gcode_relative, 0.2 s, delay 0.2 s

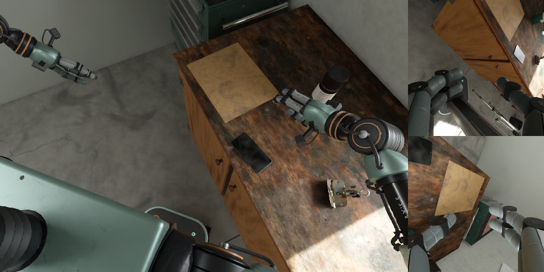R 511 -293 276, 49 65 -58, 3 66 75, 48, tips 0 -38 146, 12 27 147, -12 27 147. L 440 294 230, 19 -58 -79, -9 -81 58, 49, tips 0 39 146, 12 -27 147, -12 -27 147. Camera 125 -215 829, 38 15 -91, 34 -94 -2

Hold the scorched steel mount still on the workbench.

T1 G91 G1 X19.4 Y-2.1 Z10.6 A9.2 B-1.3 C-8.5 S32.1
T1 M100 (thumb) 0.0 -0.4 0.1
T1 M100 (index) 0.0 -0.4 -0.1
T1 M100 (middle) 0.0 -0.4 -0.1
T2 G91 G1 X13.8 Y-23.4 Z-10.4 A-4.8 B-0.3 C-0.9 S24.1
T2 M100 (thumb) 0.0 -7.9 -3.9
T2 M100 (index) 0.0 10.1 -3.0
T2 M100 (middle) 0.0 10.1 -3.0
